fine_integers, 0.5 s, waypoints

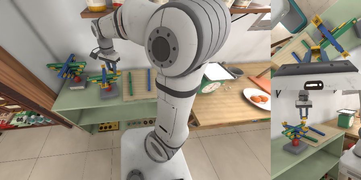R 461 236 246, 1 0 -100, 52 85 0, 29. Base. Camera -1 142 610, 62 -7 -78, -11 -99 0
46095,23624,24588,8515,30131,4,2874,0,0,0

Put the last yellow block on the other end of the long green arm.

46655,36437,23792,-681,31304,103,47,5,2,0
